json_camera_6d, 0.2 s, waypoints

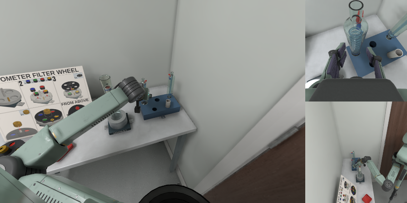R -50 -30 661, 9 4 100, 99 8 -9, 58. Camera 544, 0 -73 -68
{"arm": {"position": [-0.050, -0.030, 0.661], "rotation": [0.079, -0.996, 0.034, 0.993, 0.075, -0.088], "gripper": 0.058}}

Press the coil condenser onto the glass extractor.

{"arm": {"position": [-0.048, -0.038, 0.683], "rotation": [0.078, -0.996, 0.031, 0.993, 0.075, -0.088], "gripper": 0.058}}
